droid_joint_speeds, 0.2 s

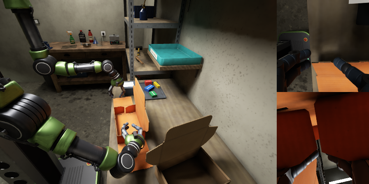R joints 13 15 42 93 -63 145, 519 -90 73, -6 98 -20, -99 -4 9, 14, tips 0 -17 145, 12 13 146, -12 16 147. L joints 5 -6 96 9 -59 165, 457 240 55, -13 0 -99, 98 -14 -13, 41, tips 0 28 145, 12 -30 147, -12 -30 147. Torso joints 816. Base. Camera 470 -558 599, 16 82 -55, 98 -18 1

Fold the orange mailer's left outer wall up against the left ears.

[0.00, 0.00, 0.00, 0.00, 0.00, 0.00, 0.88, 0.000, 0.000, 0.000, 0.000, 0.005, 0.001, 0.000, 0.000, 0.000, 0.09, 0.00, 0.11, 0.33, -0.13, 0.01, 0.62, 0.000, 0.005, 0.000, 0.000, 0.000, 0.000, 0.000, 0.000, 0.000, 0.000, 0.000, 0.000, 0.00]
